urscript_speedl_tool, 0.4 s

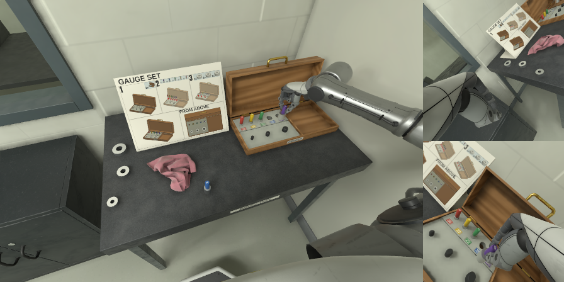R 307 538 626, -3 100 2, -52 -3 85, 3, tips 16 36 134, 18 62 135, 7 48 68, -11 46 60. L -569 480 156, 1 100 3, -12 3 -99, 0, tips 17 -39 135, 17 -61 136, 7 -47 80, -11 -44 71. Base. Head -18 50. Camera 670, 0 77 64, 100 0 0

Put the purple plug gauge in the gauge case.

speedl(in_tool([-0.109, 0.100, 0.048, 0.00, -0.02, 0.50]), a=5) # right
rq_move(255) # right
set_thumb([0.000, 0.000, 0.000]) # right
set_index([0.000, 0.000, 0.000]) # right
set_middle([0.000, 0.000, 0.000]) # right
set_ring([0.000, 0.000, 0.000]) # right
speedl(in_tool([0.000, 0.000, 0.000, 0.00, 0.00, 0.00]), a=5) # left
rq_move(255) # left
set_thumb([0.000, 0.000, 0.000]) # left
set_index([0.000, 0.000, 0.000]) # left
set_middle([0.000, 0.000, 0.000]) # left
set_ring([0.000, 0.000, 0.000]) # left
set_base([0.000, 0.000, 0.000])
set_head([0.00, 0.00])
